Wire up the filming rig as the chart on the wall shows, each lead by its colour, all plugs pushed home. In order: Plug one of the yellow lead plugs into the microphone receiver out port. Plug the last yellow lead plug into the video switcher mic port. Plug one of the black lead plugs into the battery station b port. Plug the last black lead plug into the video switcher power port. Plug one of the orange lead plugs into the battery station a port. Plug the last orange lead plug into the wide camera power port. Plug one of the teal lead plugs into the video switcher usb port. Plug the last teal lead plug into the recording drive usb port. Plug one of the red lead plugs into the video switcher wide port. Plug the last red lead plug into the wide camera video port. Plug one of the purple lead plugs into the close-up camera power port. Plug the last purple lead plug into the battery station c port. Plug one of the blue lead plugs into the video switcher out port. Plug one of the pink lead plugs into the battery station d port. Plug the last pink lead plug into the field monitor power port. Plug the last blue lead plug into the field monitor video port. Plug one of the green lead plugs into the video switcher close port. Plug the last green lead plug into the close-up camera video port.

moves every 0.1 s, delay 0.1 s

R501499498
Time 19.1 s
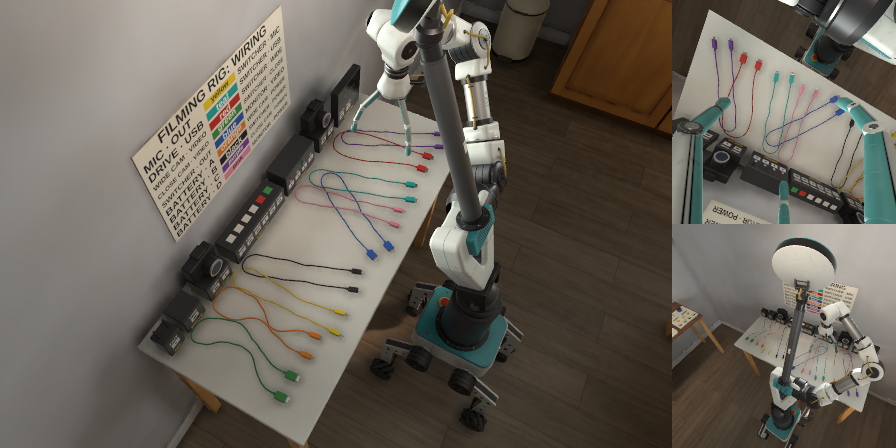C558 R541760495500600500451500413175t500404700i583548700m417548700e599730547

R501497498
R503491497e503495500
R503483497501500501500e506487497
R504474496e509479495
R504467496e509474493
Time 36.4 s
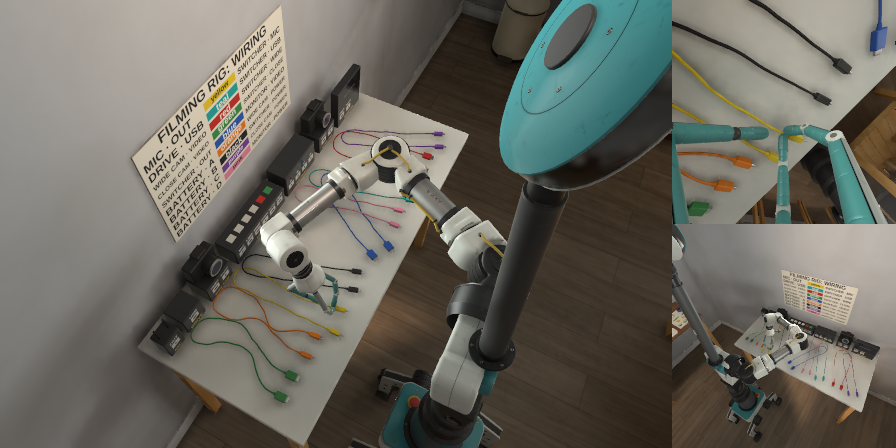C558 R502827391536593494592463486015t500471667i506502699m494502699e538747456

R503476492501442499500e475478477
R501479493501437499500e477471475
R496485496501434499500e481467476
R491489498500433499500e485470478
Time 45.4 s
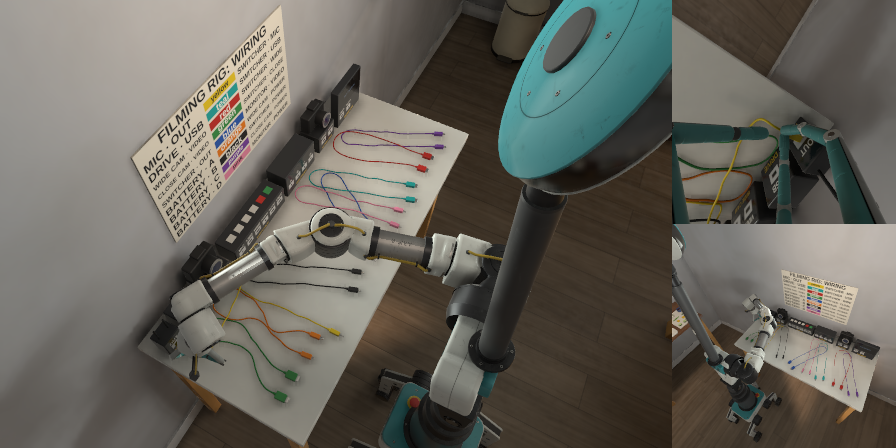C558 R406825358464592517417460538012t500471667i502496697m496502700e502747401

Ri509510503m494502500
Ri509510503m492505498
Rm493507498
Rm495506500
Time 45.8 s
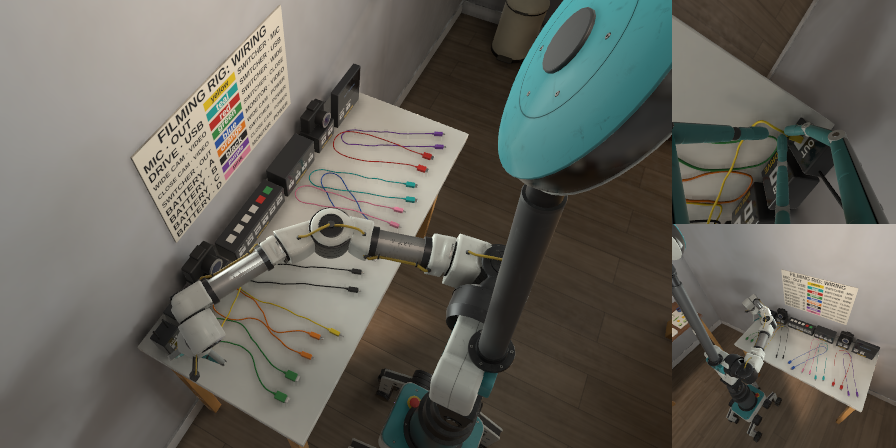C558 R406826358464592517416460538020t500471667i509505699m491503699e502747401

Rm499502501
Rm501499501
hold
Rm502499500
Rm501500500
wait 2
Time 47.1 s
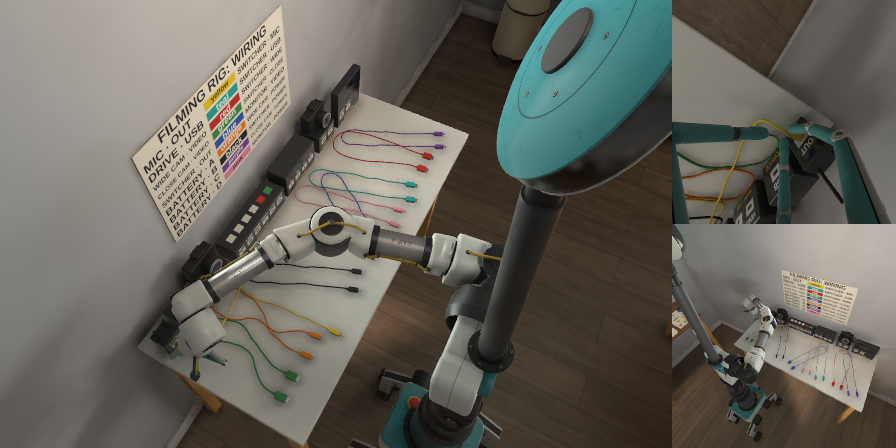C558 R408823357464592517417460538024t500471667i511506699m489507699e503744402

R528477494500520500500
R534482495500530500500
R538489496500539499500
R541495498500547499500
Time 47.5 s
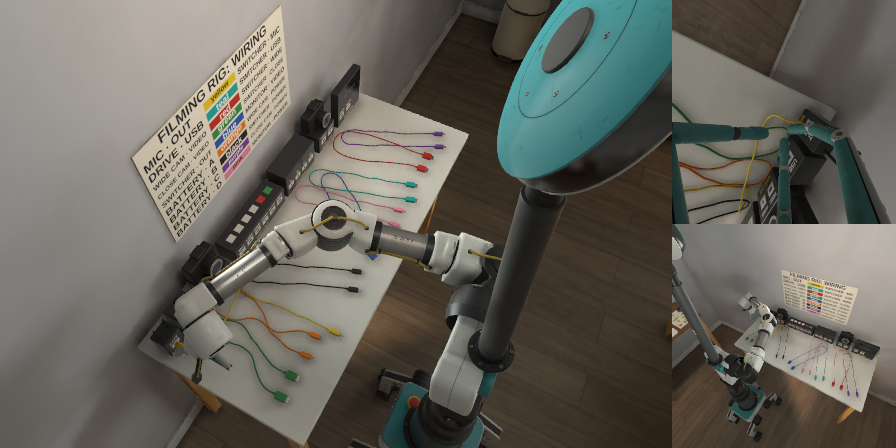C558 R415816356467592523425460552024t500471667i511506699m489507699e503740402

R542498500500551499500
R542500502500553500500
R542501503500553500500
R542501504500553500500
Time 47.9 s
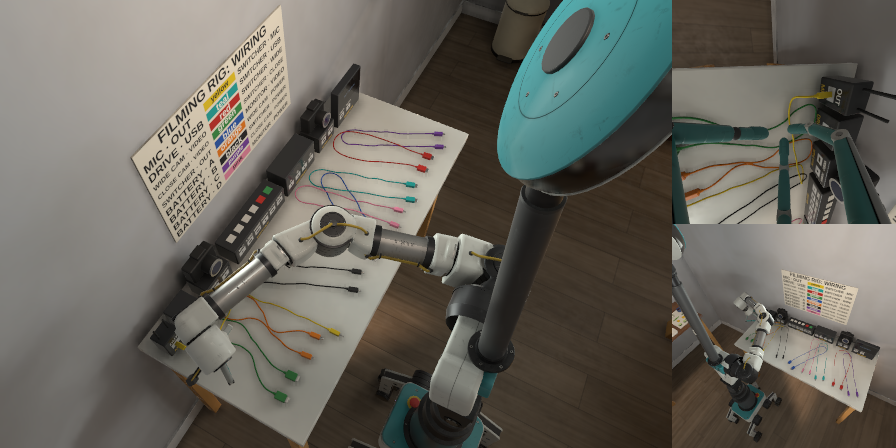C558 R430816357484592535461461584024t500471667i511506700m489507699e502738396

R542502505500553499500
R542502506500553499500
R542502508500553499500e502505512
R542502509500553500500e504496518
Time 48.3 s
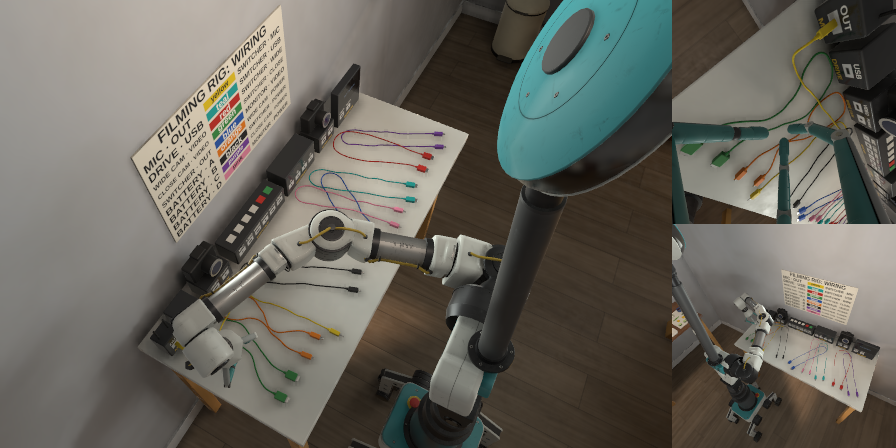C558 R446817359509592537521462590024t500471667i511506700m489507699e502741397

R542501510500553500500e507493526
R543501510500553500500e509492532
R544502511500553500500e513495541
R545502512500553499500e517499548
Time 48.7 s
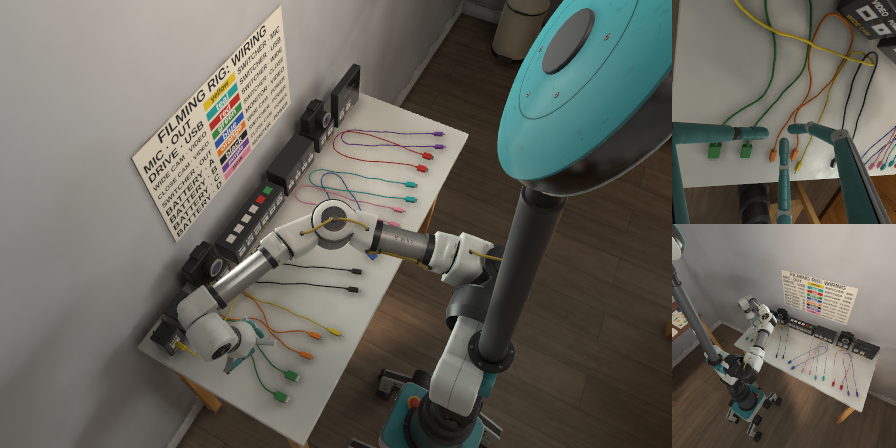C558 R459817361525593528562462569024t500471667i511506700m489507699e504739404

R546503513500553499500e522504556
R547505513499554499500e527506561
R548507513500554500500e533509565
R549509513500553500500e538509565
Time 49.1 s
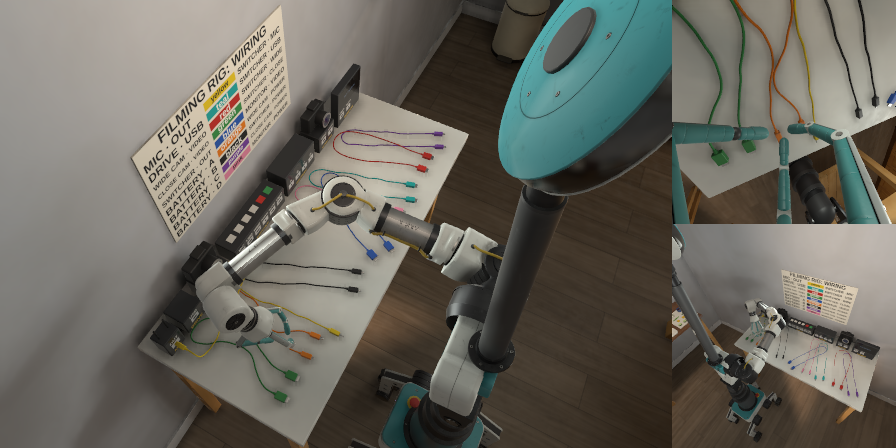C558 R474819365536593510590463523024t500471667i511506700m489507699e510738420

R546509511500549499500e540515561
R541509509500543499500e540515554
R532507506499533499500
R523505504500524499500
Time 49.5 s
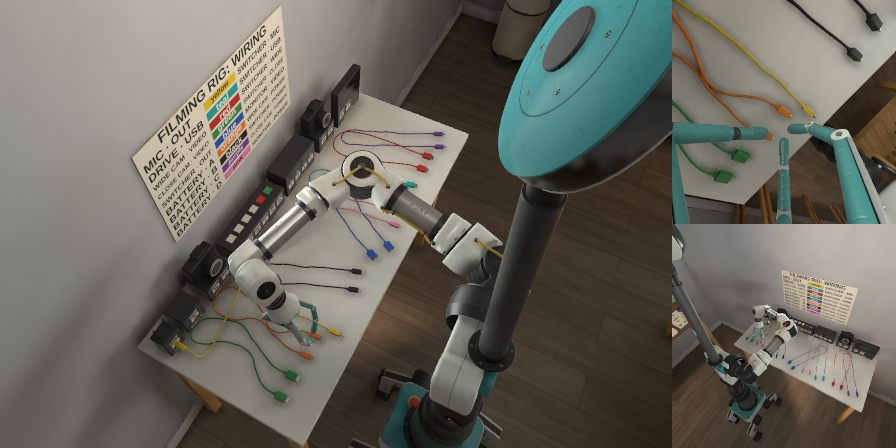C558 R490822368535593487587463468024t500471667i511506700m489507699e525742444

R514503501500514499500
R507501500
hold
hold
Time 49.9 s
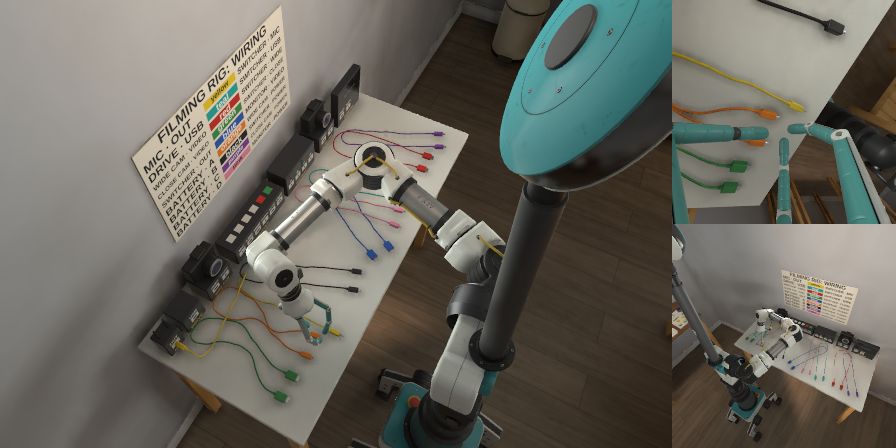C558 R494823368533593482581462455024t500471667i511506700m489507699e529743447

hold
R502504505500499500500
R504509512500498500500
R507516520500497501500
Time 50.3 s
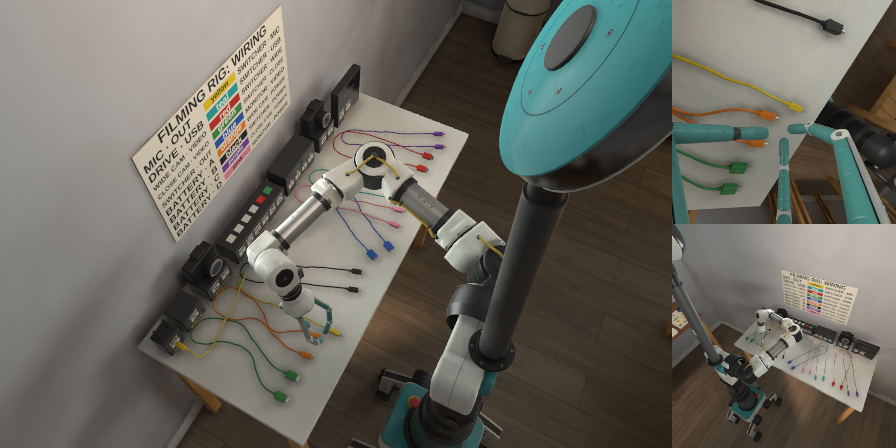C558 R494824369533593482581462455024t500471667i511506700m489507699e529743448

R509521525500496501500
R509522521
R507520514500497500500
R505516505
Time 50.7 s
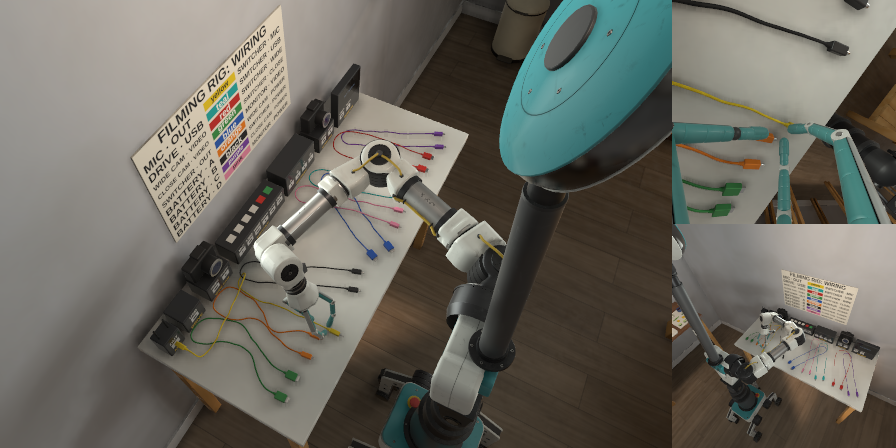C558 R497831377533593482583463458024t500471667i511506700m489507699e534747453

R503512500
R503507498501500500500
hold
R502501498
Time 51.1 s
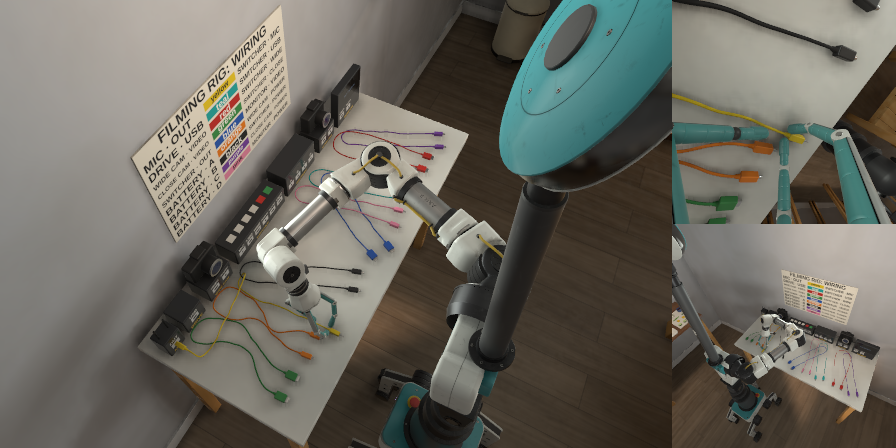C558 R498835377533593483583463458024t500471667i511506700m489507699e534749453

hold
hold
hold
Ri490494498m509495499
R500499499i486492497
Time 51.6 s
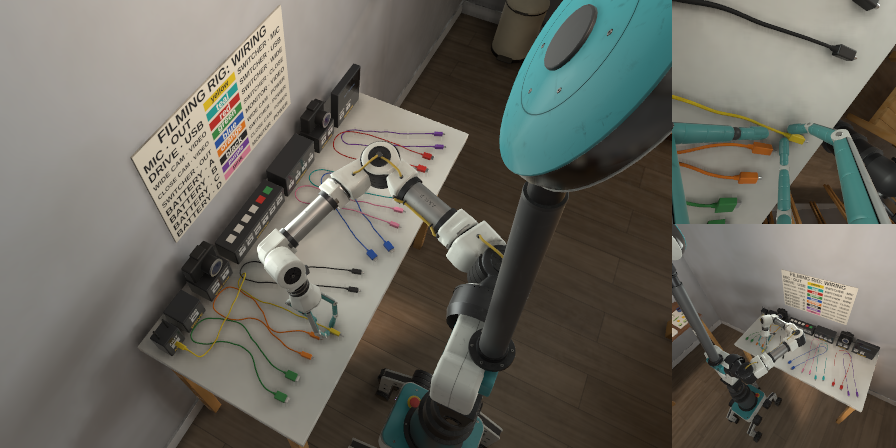C558 R498835377533593483583463458023t500471667i511506699m489507699e534749453

Ri486492496m509494498
Ri484491495m513493496
Ri482492493m518491493
Ri481493492m521492492
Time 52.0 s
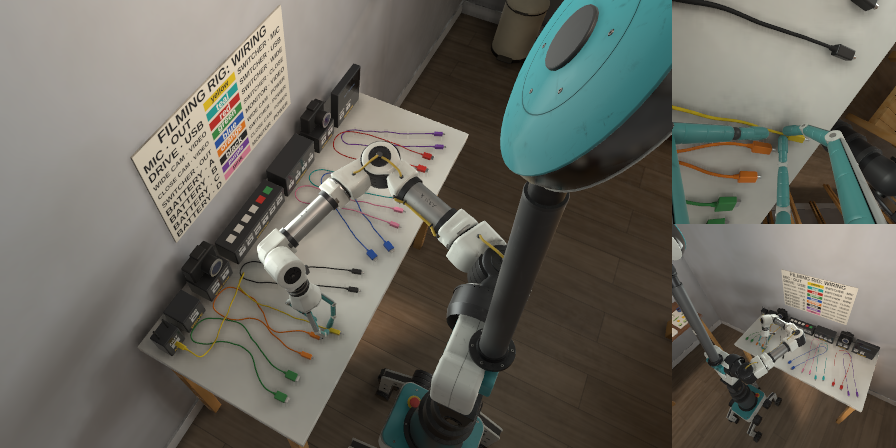C558 R498834377534593483583463458016t500471667i505501699m492502700e534749453

Ri481495492m522494491
Ri481498492m523497491
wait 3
R501500499
R501498499
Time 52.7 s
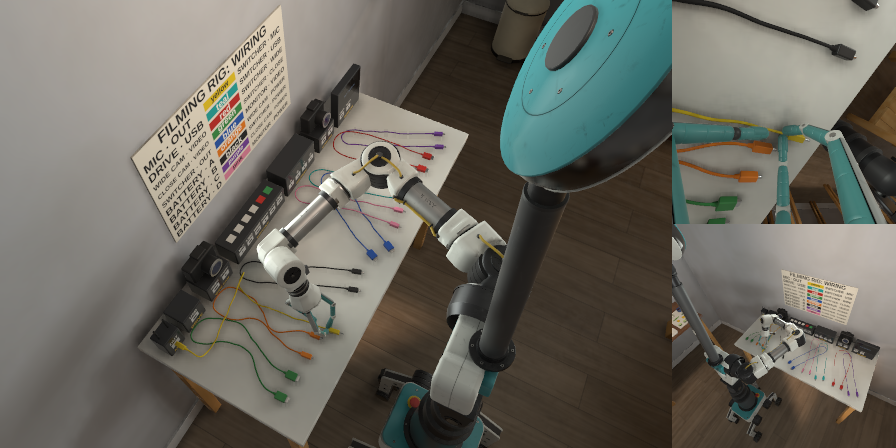C558 R498834377533593483583463458015t500471667i505501699m493502699e534749453

R501495499
R501490499500498500500
R501484498500496500500
R502478497500487500500
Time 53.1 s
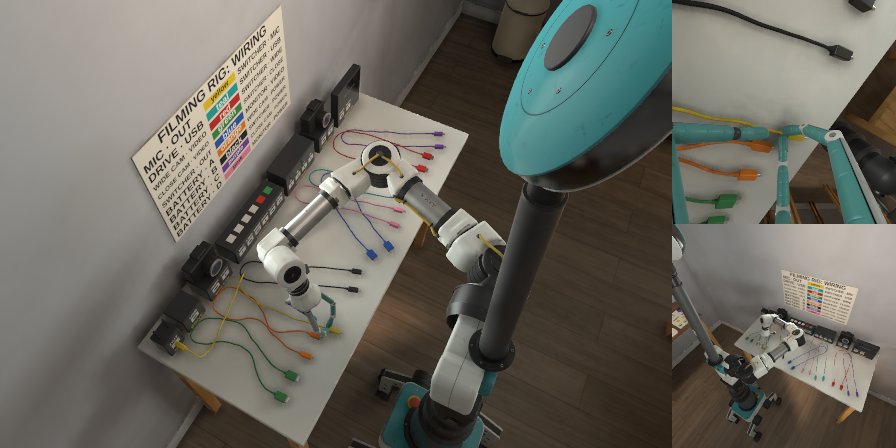C558 R498832377533593484584463460015t500471667i505500699m493502699e534748453

R504474495500477500500
R507472492500464500500e482481481
R510472490501452500500
R513476490501443500500
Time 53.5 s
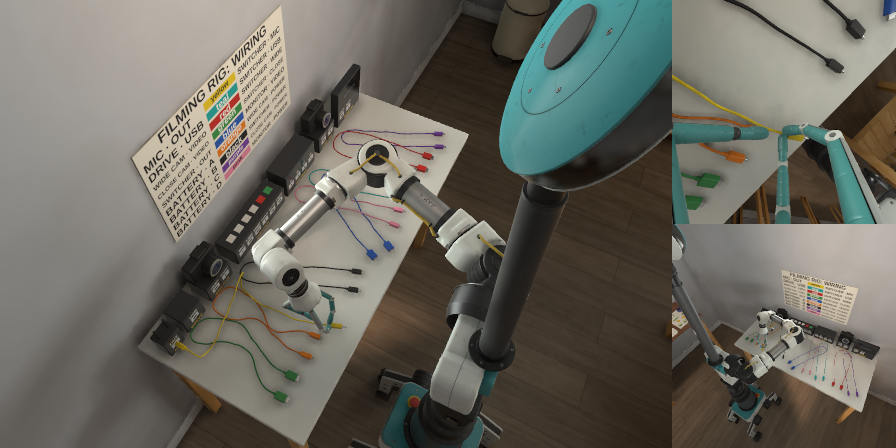C558 R500824376537593495592463489015t500471667i505500699m493502699e529742448

R515480492501437499500
R517485495501434499500
R516489498501433499500
R512493504500434500500e493486487
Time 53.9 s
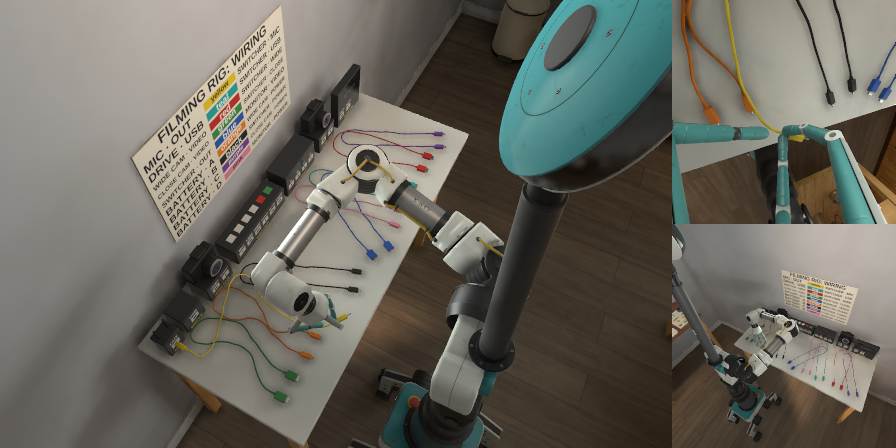C558 R505819376531593521577463552015t500471667i505501699m493502699e522737439

R504497511500435500500e500487496
R490498521500437500500e508487505
R477499530501439499500e515490515
R461499539501441499500e523492524
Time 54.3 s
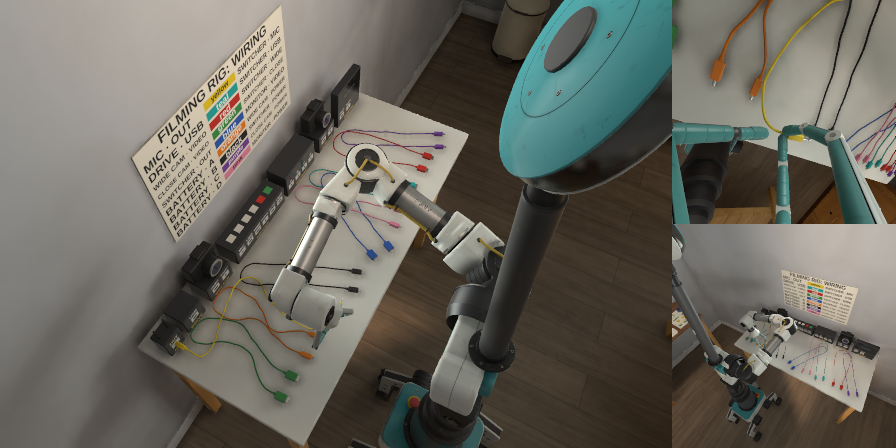C558 R503818381512593535532463587015t500471667i505501699m493502699e522734438

R450500546501442500500e531496532
R443500551500442500500e539499538
R440500554500443500500e545502542
R440500556501443500500e546505539
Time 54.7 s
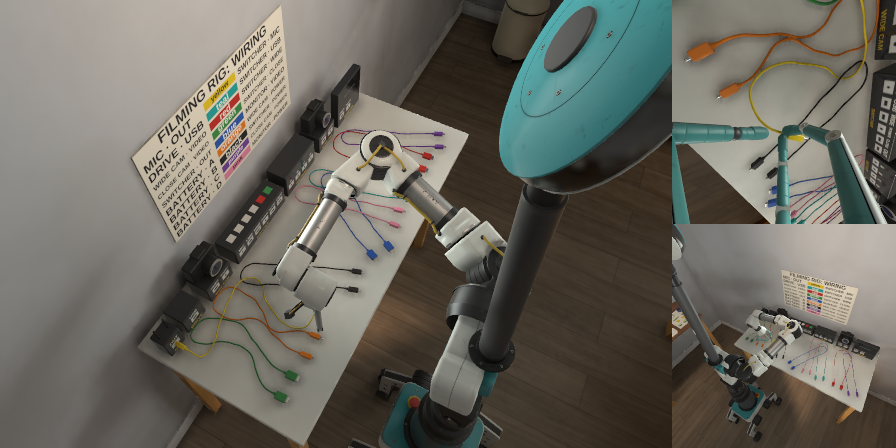C558 R483819398487593534467464587015t500471667i505501699m493502699e534732450

R440501556501445501500
R443503552501451501500
R448506546501460501500
R457509535501471501500
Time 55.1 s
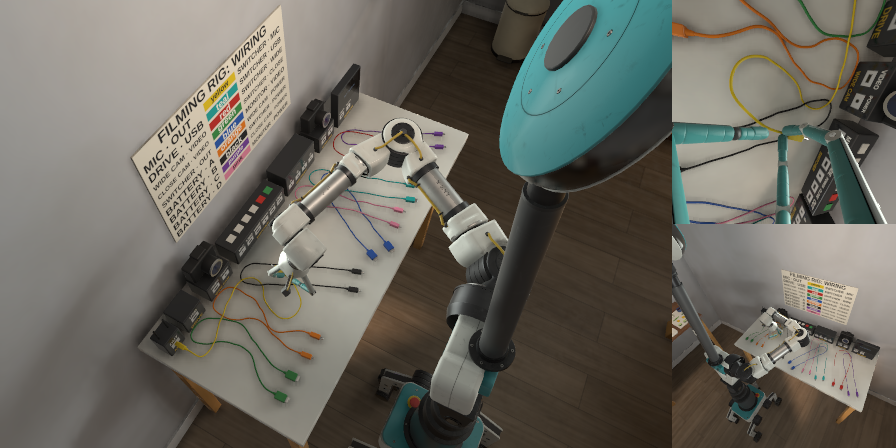C558 R464820415471593522426464557015t500471667i505501699m493502699e546735460

R466511525501481501500
R476509515
R485507508
R492504503
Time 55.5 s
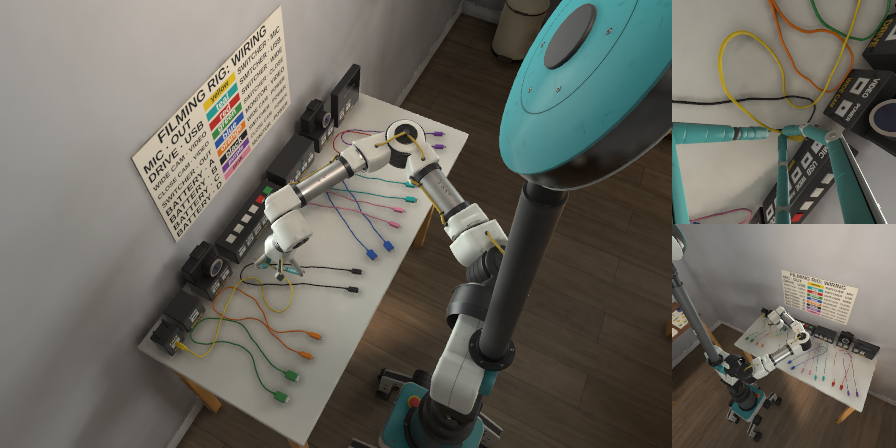C558 R455823421468593518418463544015t500471667i505501699m493502699e548739461

hold
hold
R501499499500500501500
hold
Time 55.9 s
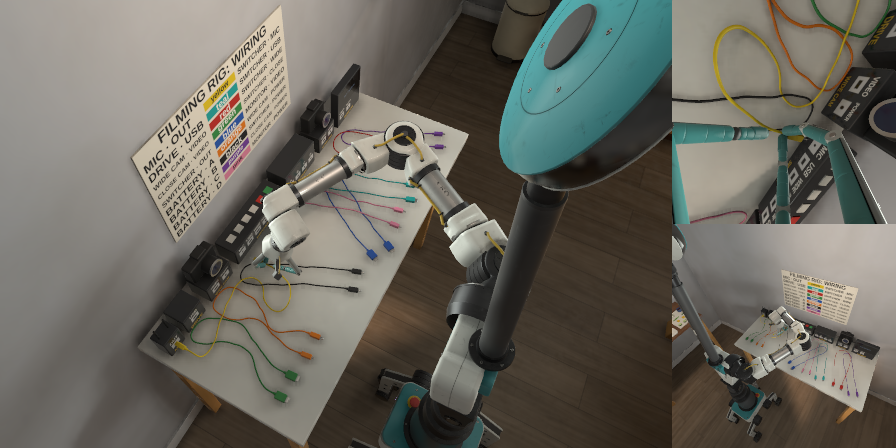C558 R453824422467593518418462544015t500471667i505501699m493502699e547740461

hold
hold
R495500502500501501500
R491501505501502501500
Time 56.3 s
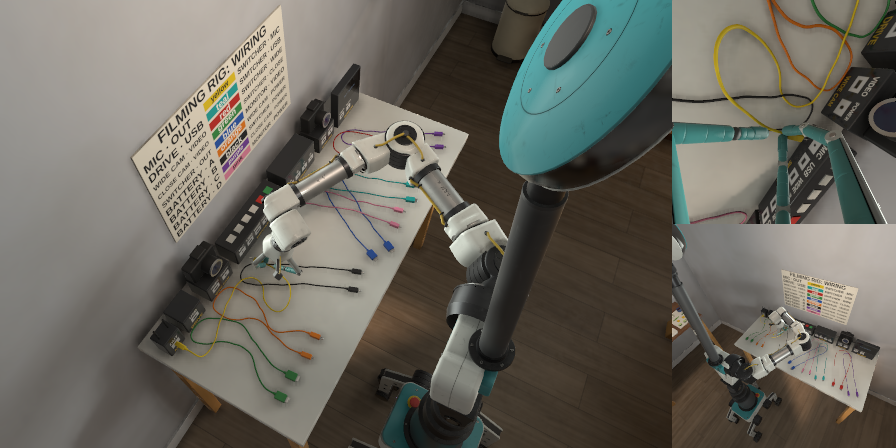C558 R453824422466592518419462544015t500471667i505501699m493502699e547740461

R487502509501504502500
R487502509502504502500
R489502508
R492501505
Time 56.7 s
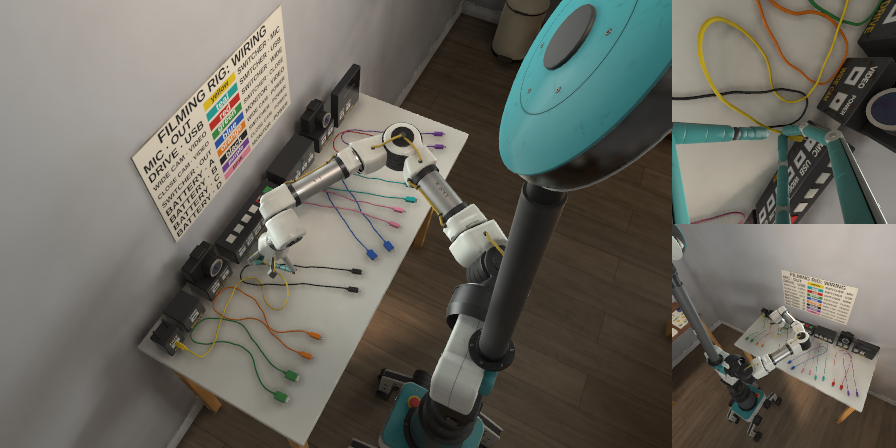C558 R449825425465592520421460546015t500471667i505501699m493502699e545741460

R495500503500501501500
R497500502
R498500501
R498500501
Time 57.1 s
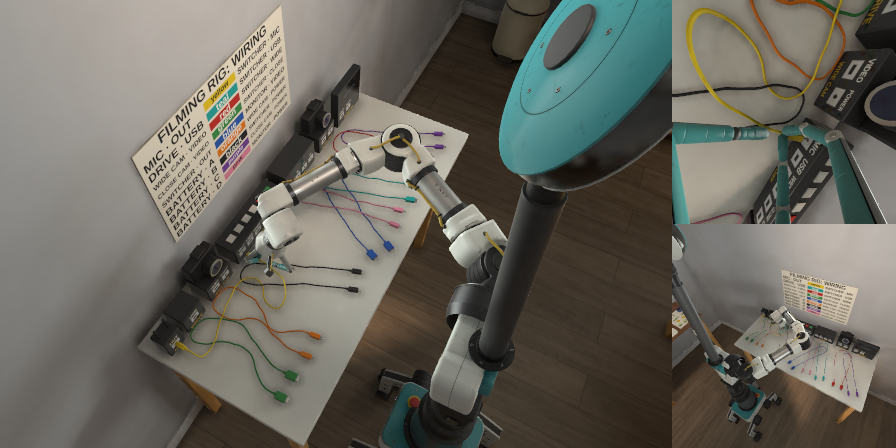C558 R447826427465591520422459547015t500471667i505501699m493502699e545741460

R497499501
R497499500
R497498500
R497498500
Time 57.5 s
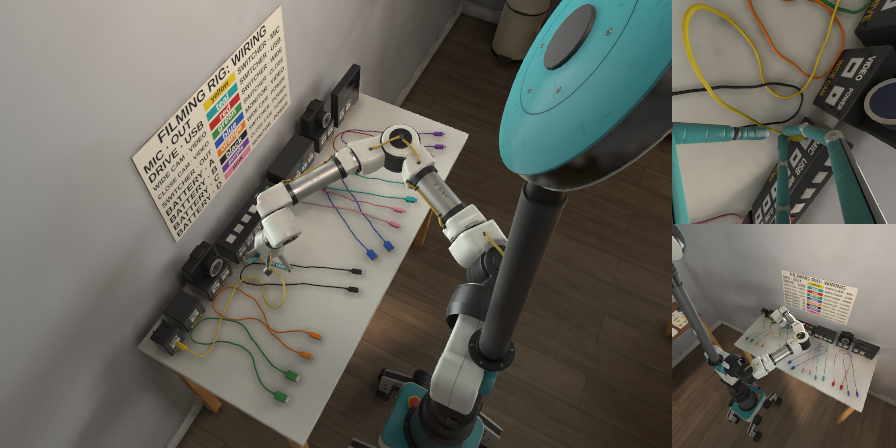C558 R446826427465591520422459547015t500471667i505500699m493501699e545741460

hold
hold
hold
R501499499
R503499498
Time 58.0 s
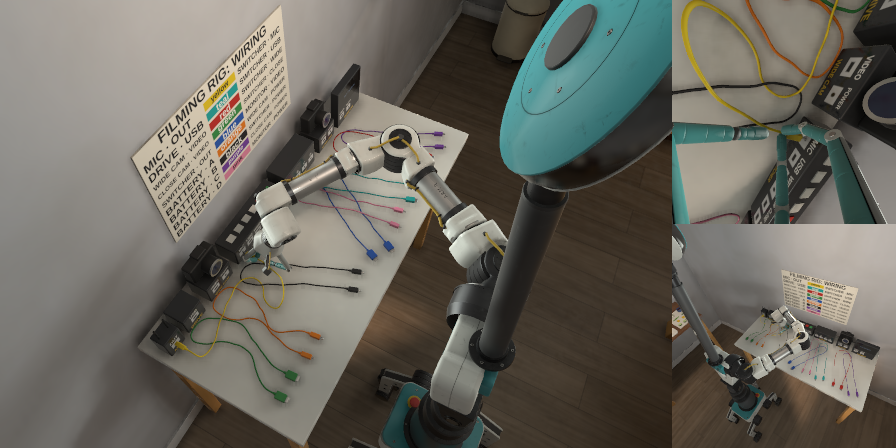C558 R446826427465591520422460547015t500471667i505499698m493500699e545742460

hold
R503499499
R501499500
R499499501
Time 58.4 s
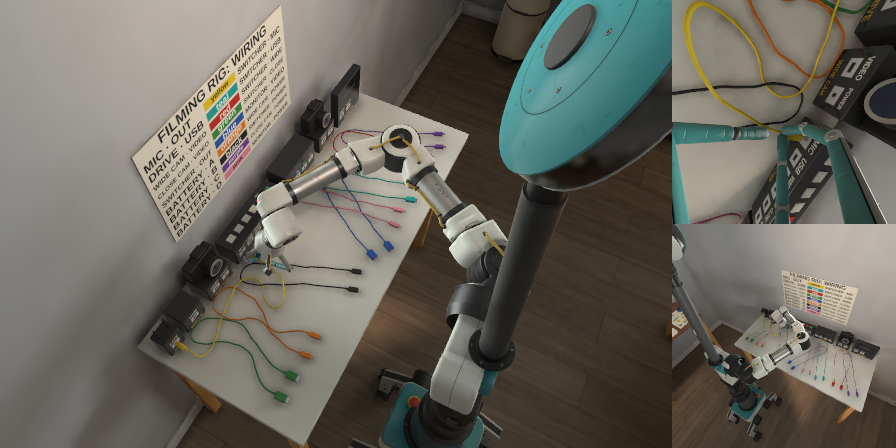C558 R447826427465591520422459547015t500471667i505499698m493500699e545741460

R497499501
R496498501
hold
hold
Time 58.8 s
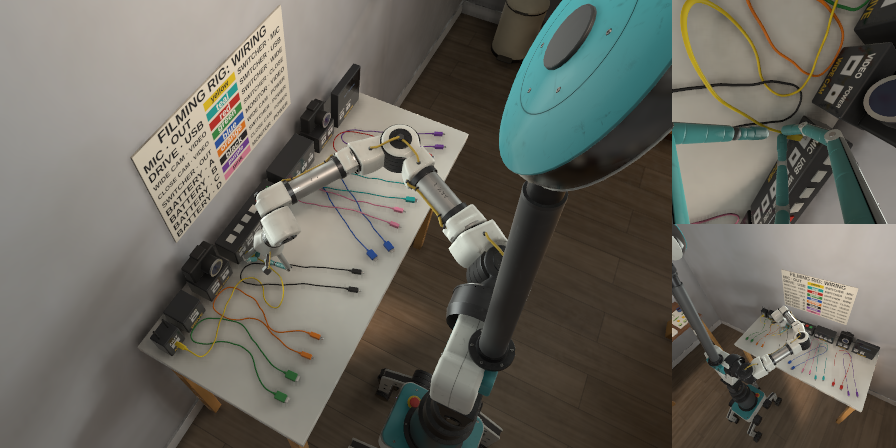C558 R446826428465591520422459547015t500471667i506499698m493500699e545742460

hold
hold
R498499500
R496499501
R494499502
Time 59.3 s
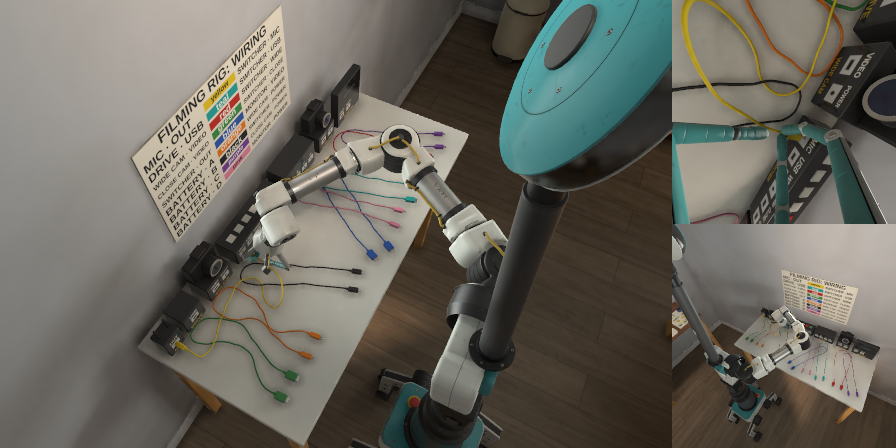C558 R445826428465591520422460547015t500471667i506499698m493500699e545742460

R493498502
R492498503
R492498503e497499498
R493498503
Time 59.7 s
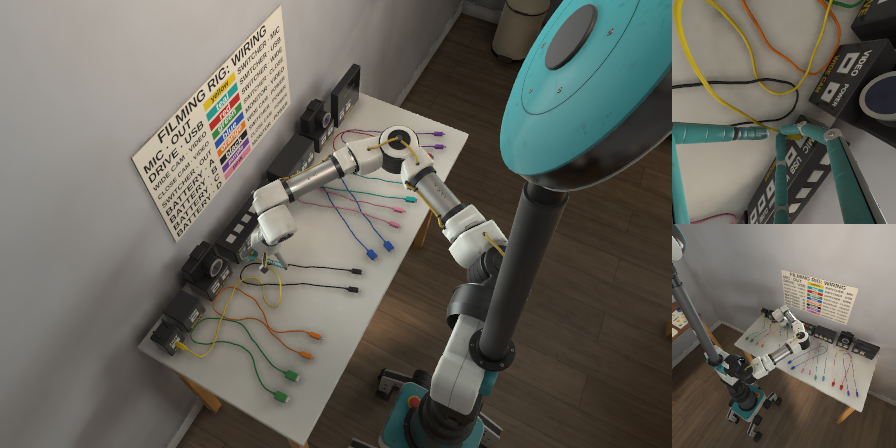C558 R444826429465592520421460547016t500471667i506496698m493497698e544742459

R492498504
R492498505
R491498505
R490498505i495516501m506514501
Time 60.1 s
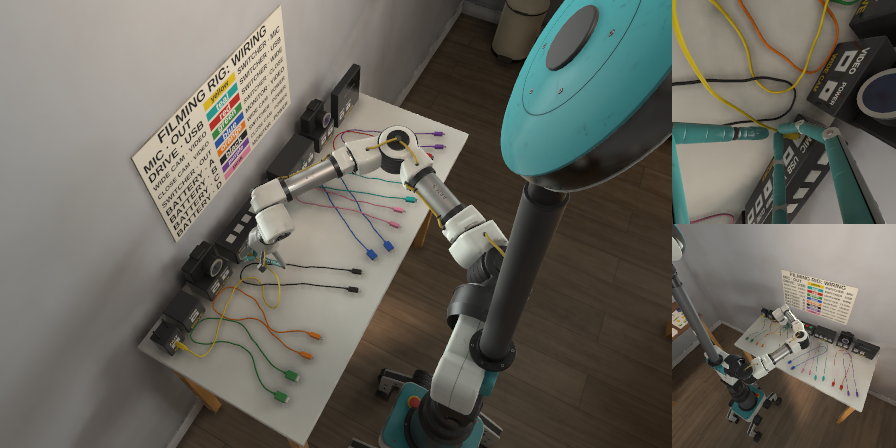C558 R442825430466592520421460547020t500471667i506492697m494493697e543741459

R490497505i497517502m505516502
R489497506i499518502m503517502
R489498506i499518503m504516502
R489498506i500519504m503517503
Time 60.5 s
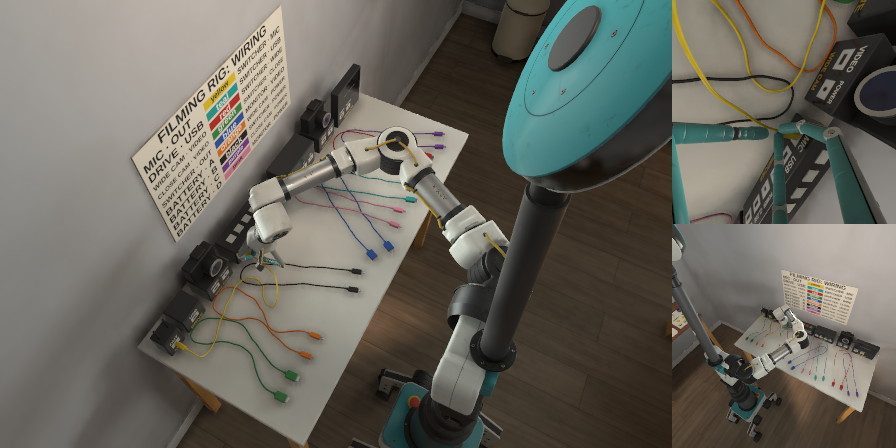C558 R441825430466592520421461547019t500471667i506493696m493493697e542742458

R491498505i502520505m502517504
R496499502
R502501499
R506502497
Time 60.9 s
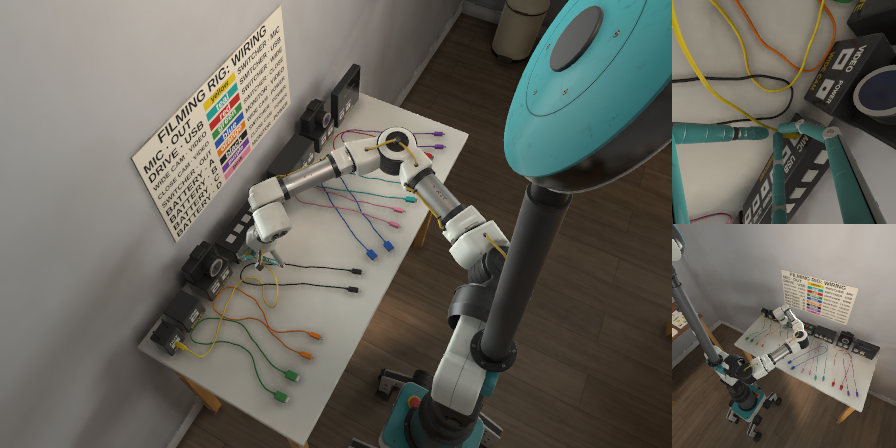C558 R441825430466592520421461547019t500471667i506493697m493493697e542742458

R508502495
R507502496
R505501497i493503498m506502497
Ri489499496m510498495
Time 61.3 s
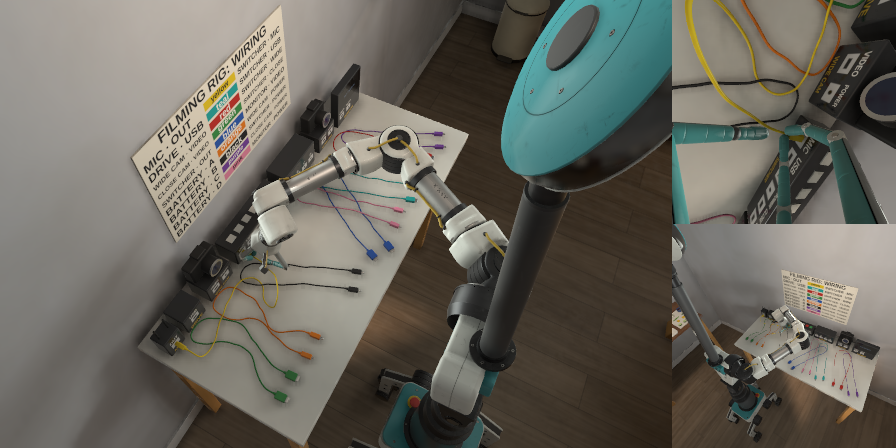C558 R444826428465592520421460547018t500471667i507504700m493505700e544741459

Ri485496494m512495493
Ri482494493m515492493
Ri480493492m518490492
Ri480493492m517491493
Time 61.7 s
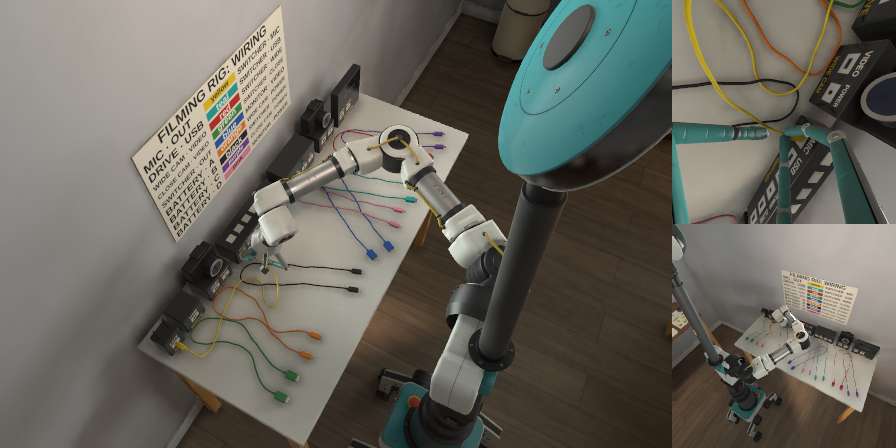C558 R444826429465591520422459547015t500471667i506503699m494503698e544741460

hold
hold
Ri510506500m490506500
Ri509505499m491505499
R502499498i509505498m491505498
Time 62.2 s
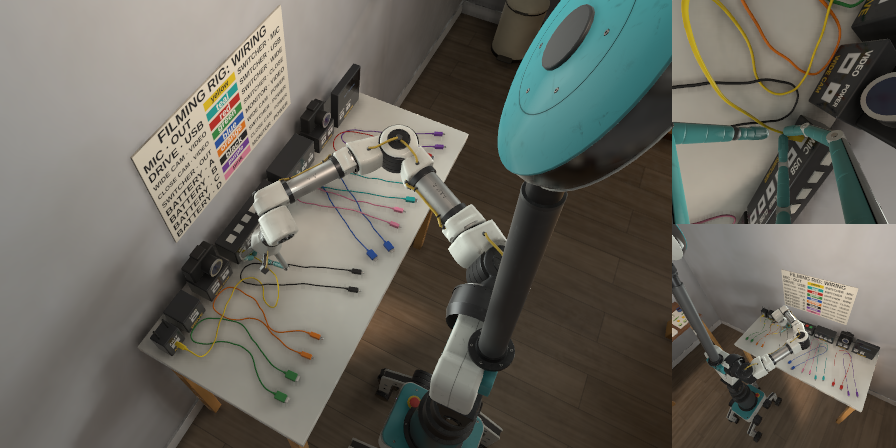C558 R444826429465591520422459547020t500471667i509504698m491504697e544741460

Ri504502500m497502500
Ri499500502m502500502
Ri497499502m503499503
Rm503499502
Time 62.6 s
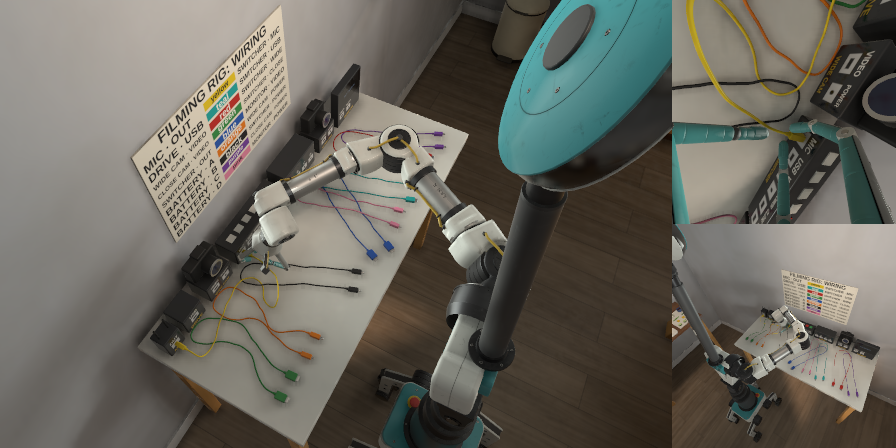C558 R445826428465591520422459547029t500471667i515508698m485508698e544741460

hold
hold
R501498498
R502495498
R504490497
